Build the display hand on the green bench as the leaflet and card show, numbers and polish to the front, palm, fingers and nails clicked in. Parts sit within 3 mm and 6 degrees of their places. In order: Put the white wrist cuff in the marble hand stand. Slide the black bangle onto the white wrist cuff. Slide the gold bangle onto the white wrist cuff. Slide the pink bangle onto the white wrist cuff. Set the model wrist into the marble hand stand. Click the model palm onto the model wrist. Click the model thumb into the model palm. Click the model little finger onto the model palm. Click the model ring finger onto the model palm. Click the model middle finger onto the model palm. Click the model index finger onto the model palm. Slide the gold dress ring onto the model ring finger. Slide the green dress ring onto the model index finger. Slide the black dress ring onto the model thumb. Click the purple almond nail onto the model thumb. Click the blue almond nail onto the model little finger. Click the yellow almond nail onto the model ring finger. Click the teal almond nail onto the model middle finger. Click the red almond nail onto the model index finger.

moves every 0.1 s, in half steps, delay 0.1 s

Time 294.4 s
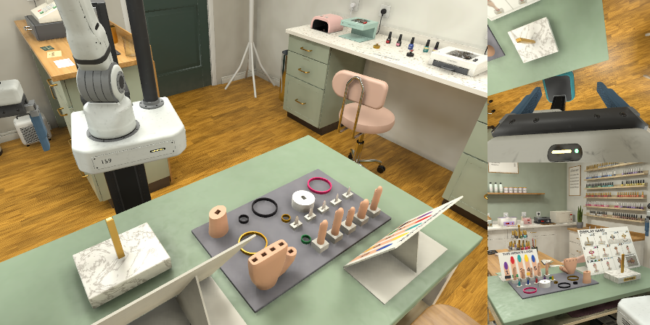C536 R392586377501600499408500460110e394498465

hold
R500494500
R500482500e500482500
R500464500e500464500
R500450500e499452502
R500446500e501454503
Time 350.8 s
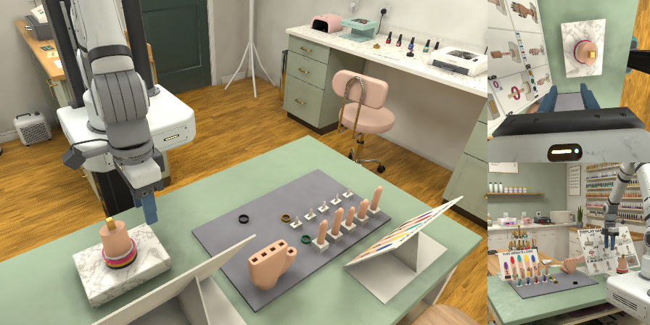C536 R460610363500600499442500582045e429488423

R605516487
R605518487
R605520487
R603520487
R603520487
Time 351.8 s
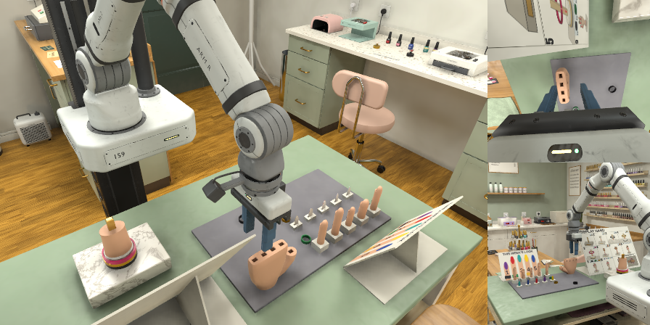C536 R510622356500600500442500582045e459509412

R513522498
hold
R500500500
hold
hold
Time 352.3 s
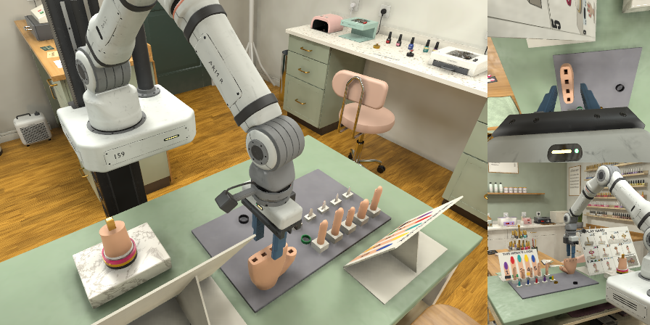C536 R512625356500600500442500582045e460511411

hold
R501514498
R504528495
R504536495
R501532498
R499524502
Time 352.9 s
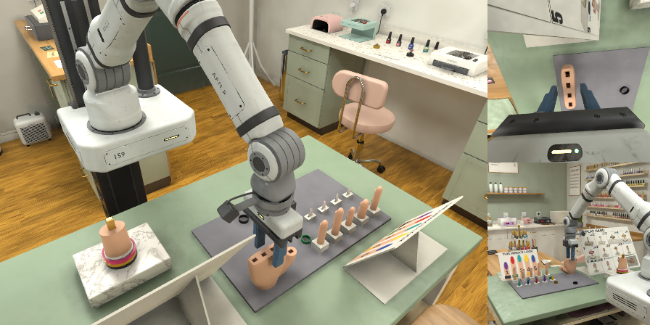C536 R513631355500600500442500582045e462515408

R499514502
hold
hold
R500500500500500500460
R500500500500500500460
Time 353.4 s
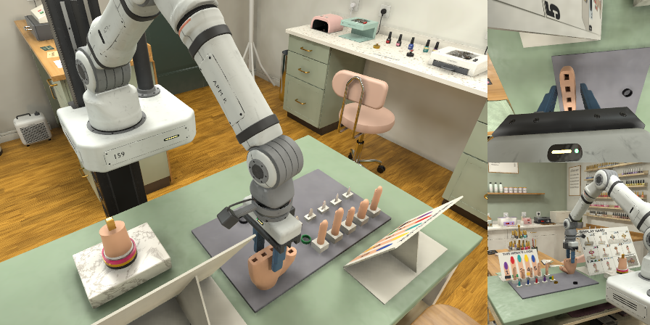C536 R513633356500600500442501582045e463516408

R500500500500500500460
R500498500500500500466
hold
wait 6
R499496502
hold
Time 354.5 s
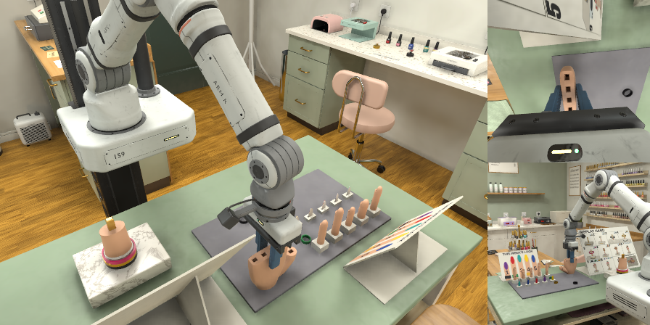C536 R513633356500600500442500582028e463516408

hold
hold
R500484500
R500468500
R500454500
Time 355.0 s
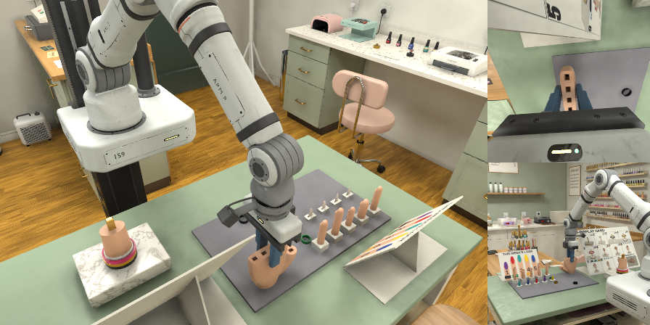C536 R513631356500600500442500582028e462515408

R500446500
R500426500
R500406500
R494396500
R483398501
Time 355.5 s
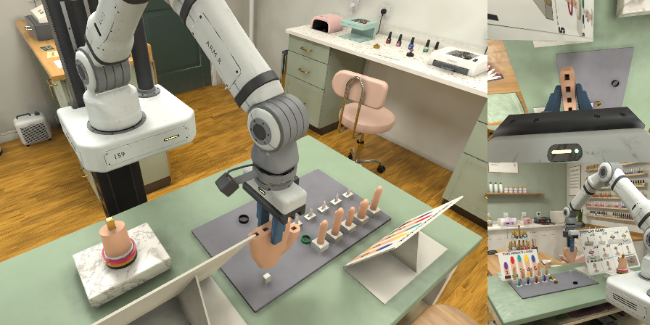C536 R513613356500600500442501581028e458508413

R454414505
R426432510
R405452514
R396466514
R391478515
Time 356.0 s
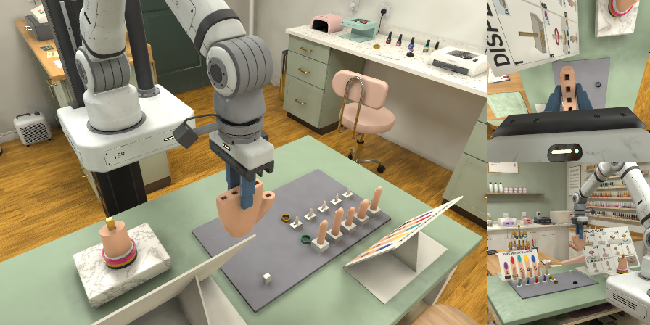C536 R496595358501600499442501581028e445495421

R388484515
R388488515
R389490516
R389490516499500502500
R389488516
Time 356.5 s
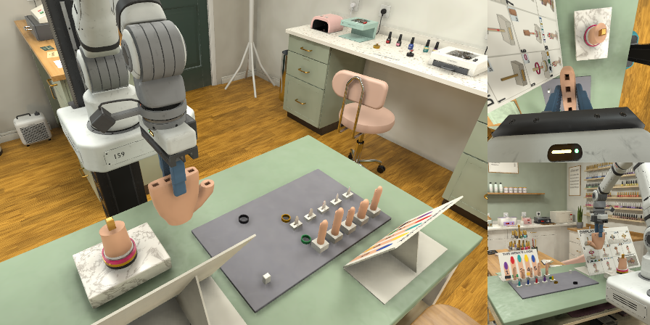C536 R468592361501600499442501581028e429485430

R389488516
R391490515
R397498513
R409508512
R441524508
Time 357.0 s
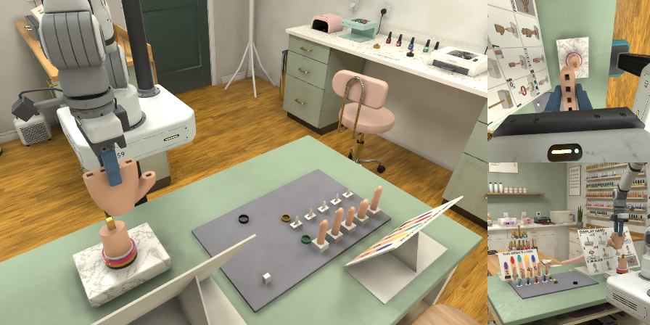C536 R440590365501600499442502581028e417480439

R471532504
R492524501
hold
hold
hold
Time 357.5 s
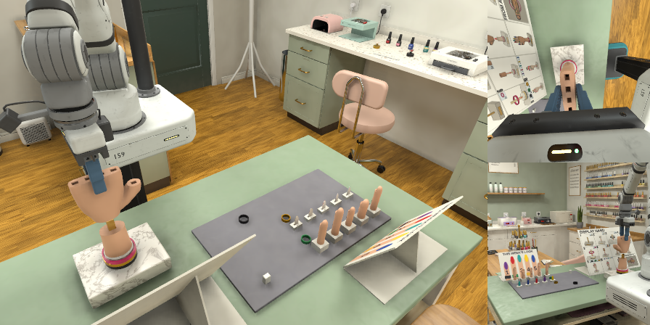C536 R434595366500600499442501581028e415480438

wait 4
R500500500
hold
hold
hold
R502504501
R502508501
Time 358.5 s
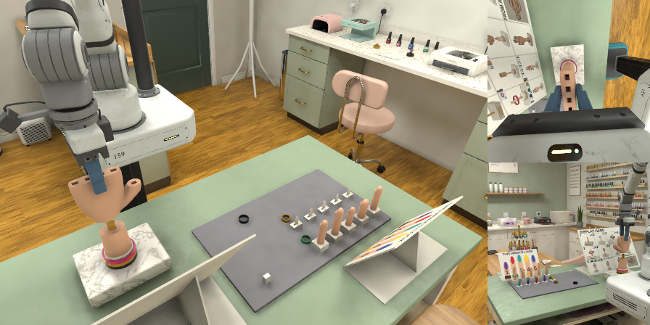C536 R434595366500600499442501581028e415480438

R502510501
R499508502
R499508502
R500510500
R500514500
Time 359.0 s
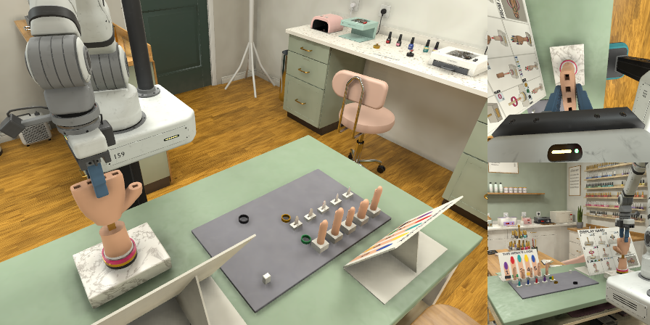C536 R434598366500600499442501581028e416481436

R499520502
R499520502
R499516502
R500512503
R500510503
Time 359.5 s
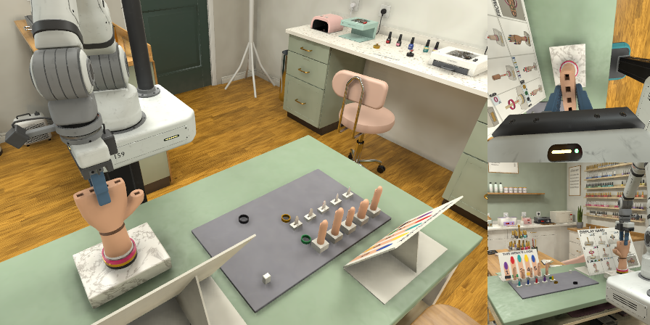C536 R435603366500600498442502581028e416482433

hold
hold
R499508502
R499516502
R499522502
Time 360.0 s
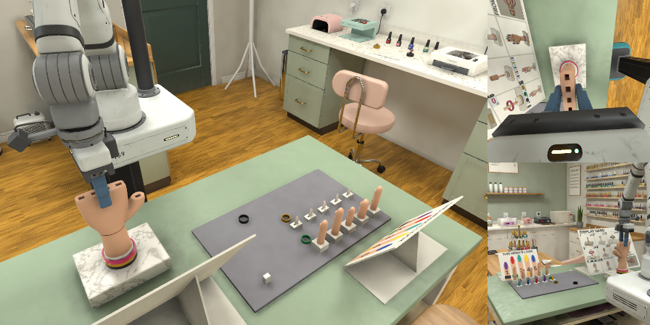C536 R435604366500600498442502581028e417482432

R499526502
hold
R500522503
R499508504
R499494504
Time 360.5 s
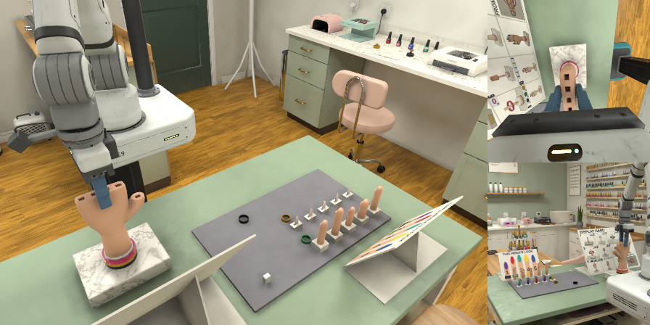C536 R435604366500600498442502581028e417482432

R499490504
hold
hold
R499492504500500500510
hold
hold
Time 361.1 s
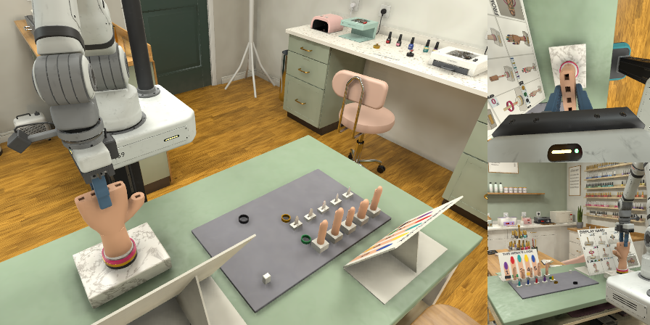C536 R435604366500600498442502581035e417482433

hold
hold
hold
hold
R501478498
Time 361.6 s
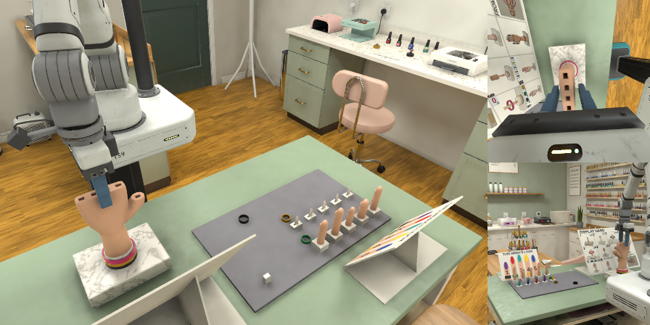C536 R435603366500600498442502581038e417482433

R504456498
R517442504
R536446510500500500494
R570464517
R595482520
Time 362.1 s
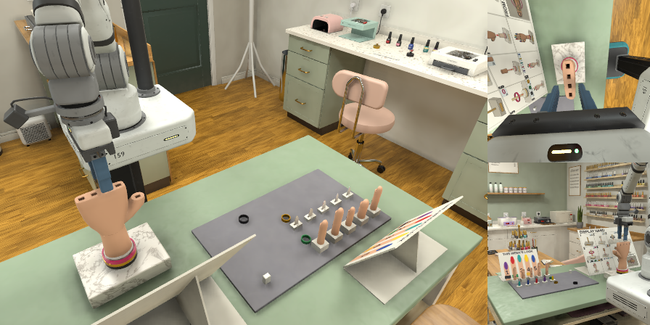C536 R440592367500600498442502582035e417480441

R610494525
R611500526
R611506526501500498500
R610512525
R610518525
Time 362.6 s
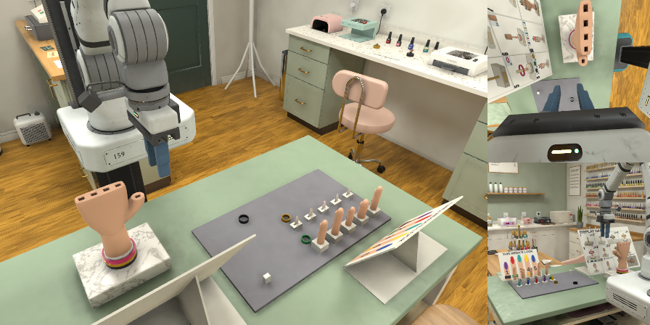C536 R468591374500600498442501581032e426481439

R610524525
R609530526
R607534525
R606538524
R606542524
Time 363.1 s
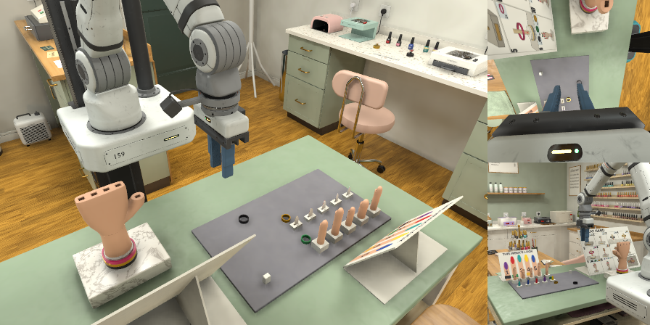C536 R493597380500600499442501581032e439486435

R606544524
R604544523
R604542523
R603542524
R604542525
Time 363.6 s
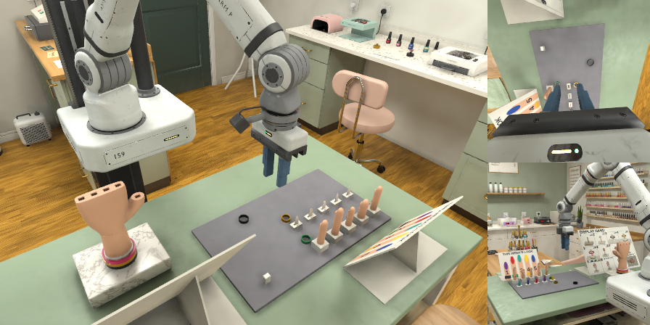C536 R522609387500600499442501581032e461499430

R604542525
R604542523
R604542523
R604542523501500498500
R603542524
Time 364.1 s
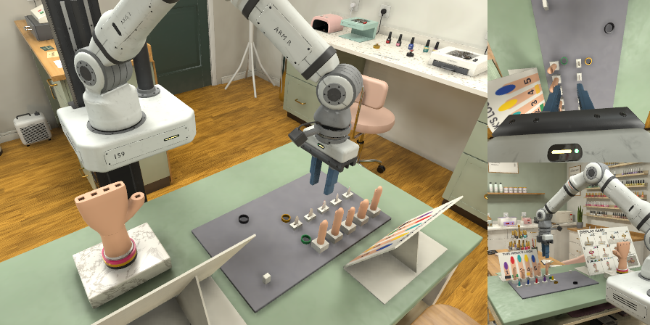C536 R549619393500600499442500581032e479516430

R601542523
R597540522
R578532519
R555522512
R527510505
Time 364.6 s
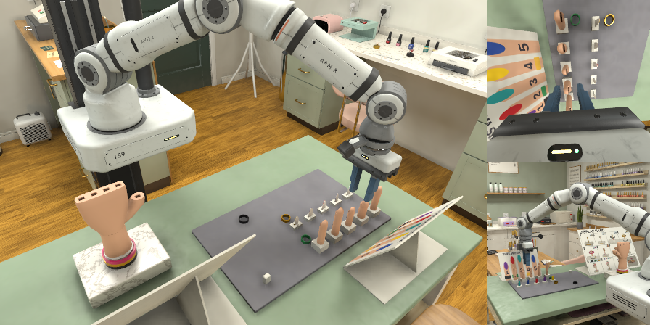C536 R571628399500600500442500581032e492534431

R509504502
hold
hold
hold
R499516502
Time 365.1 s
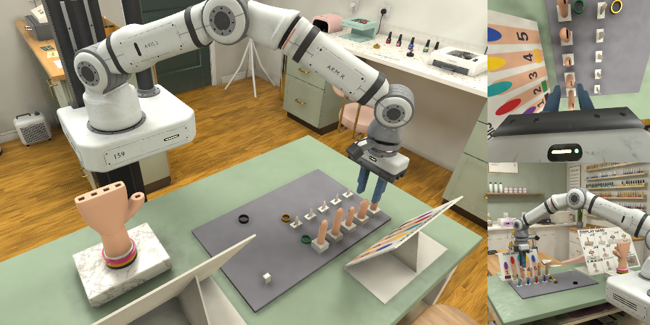C536 R574630399500600500442500581032e494538432

R499534504
R499546504
R499544502
R499532502
R499520502
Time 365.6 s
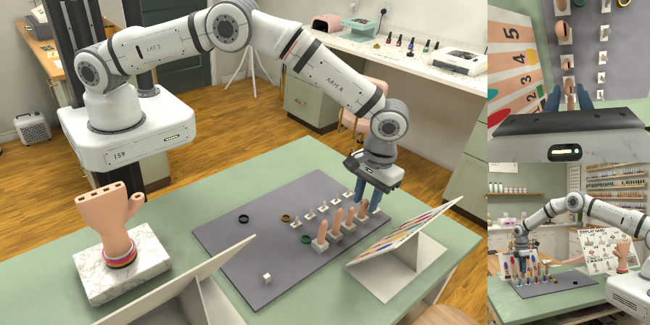C536 R574639400500600500442500581032e495542431

R500506500
hold
R500498500501500498468
hold
hold
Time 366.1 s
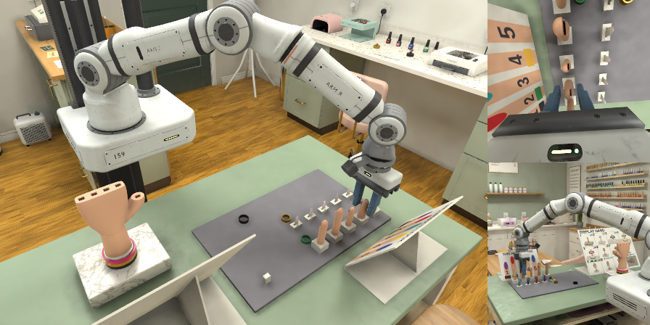C536 R574640400501600500442500581026e495542431

hold
hold
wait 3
R500484500
R500468500
R498448499
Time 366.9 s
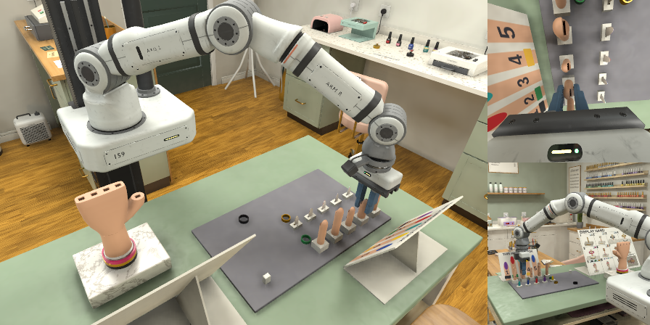C536 R574638400501600500442500581019e495541431

R496438499
R481420497
R461408493
R437410488
R416424484
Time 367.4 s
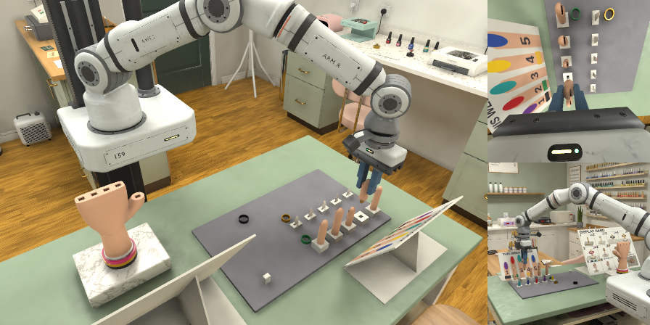C536 R569619399501600500442501581019e487524432

R405442482
R398452482
R393464481
R392470479
R390476478499500502500
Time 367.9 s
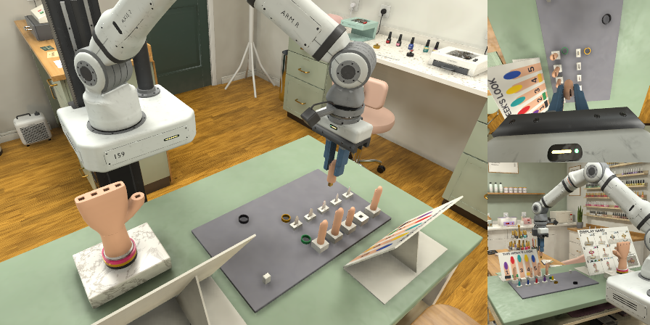C536 R544607394502600500442501581019e468504433

R389478479
R389482479
R389484479
R389486479
R389486479
